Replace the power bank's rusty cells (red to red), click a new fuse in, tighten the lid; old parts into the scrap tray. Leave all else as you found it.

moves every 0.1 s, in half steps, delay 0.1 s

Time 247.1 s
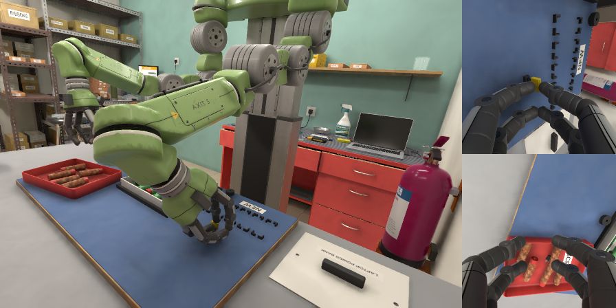C516 R394548427519597487596479480032t519476646i518524647m482524646r482476646e444504480 L501564351550575543549434557003t518507647i518488646m482493646r482506646e511488383

hold
hold
hold
L504498505
hold
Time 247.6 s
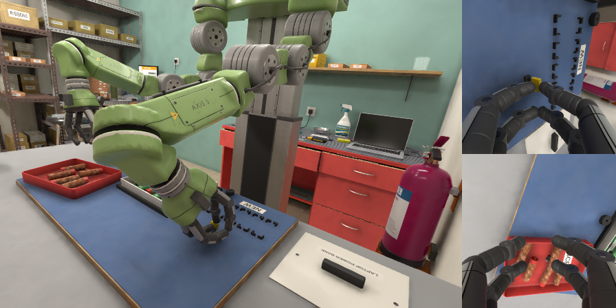C516 R394548427518597487596479480032t519476646i518524647m482524646r482476646e444504480 L501564351550575543550434557003t518507647i518488646m482493646r482506646e511488383

hold
hold
hold
L504500502
L502500501
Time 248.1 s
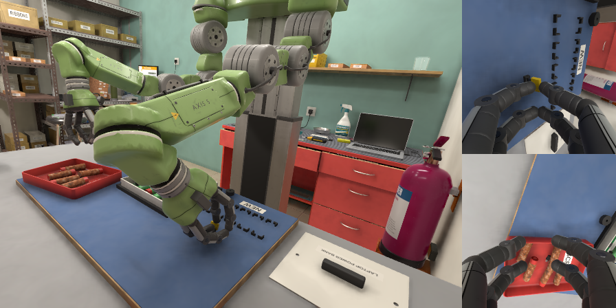C516 R394548427519597487596479480032t519476646i518524647m482524646r482476646e444504480 L501564351550575543550435557003t518507647i518488646m482493646r482506646e511488383

L502500501
hold
L504500502
hold
